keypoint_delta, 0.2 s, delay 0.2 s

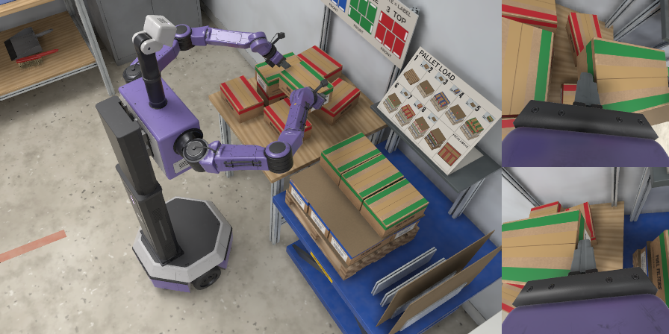R 282 1417 1426, 50 60 63, 70 14 -70, 0. L 152 1417 1615, 67 74 4, 36 -28 -89, 0. Base. Camera 1705, -1 80 60, 100 2 0

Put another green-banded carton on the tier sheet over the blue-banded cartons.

R498498503496499504496499505 L502499497504495492501498500 B449500499
